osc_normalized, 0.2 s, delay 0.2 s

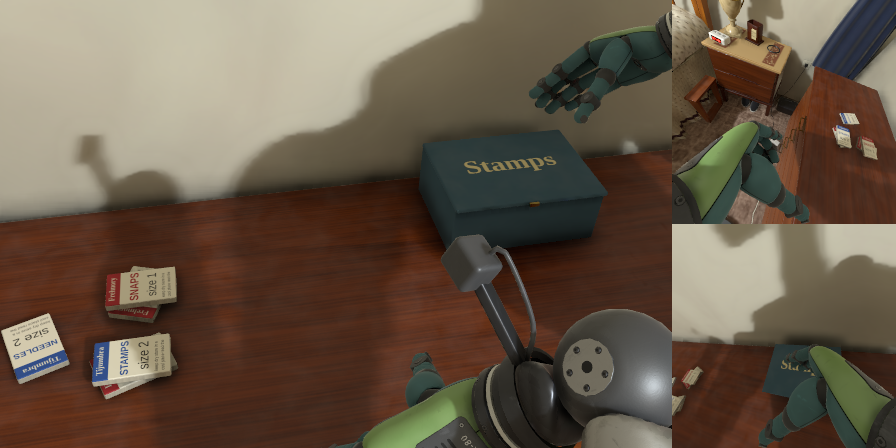R 529 -247 243, 39 66 -65, 65 -69 -31, 96, tips 15 -12 123, 21 106 124, 4 106 125, -13 107 122, -28 104 102. L 500 257 218, 59 -46 -66, -30 -89 36, 81, tips 15 12 123, 18 -106 124, 4 -63 110, -12 -65 115, -26 -79 109. Camera 338 568 709, 41 -65 -64, -84 -54 1

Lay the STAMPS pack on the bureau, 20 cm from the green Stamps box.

[0.000, 0.000, 0.000, 0.000, 0.000, 0.000, -1.00, 0.000, 0.000, 0.000, 0.000, 0.000, 0.000, 0.000, 0.000, 0.000, 0.000, 0.000, 0.000, 0.000, 0.000, 0.000, 0.000, 0.000, 0.000, 0.000, 0.000, 0.000, -0.50, 0.000, 0.000, 0.000, 0.000, 0.000, 0.000, 0.000, 0.005, -0.025, 0.003, 0.006, -0.008, 0.006, 0.003, -0.013]
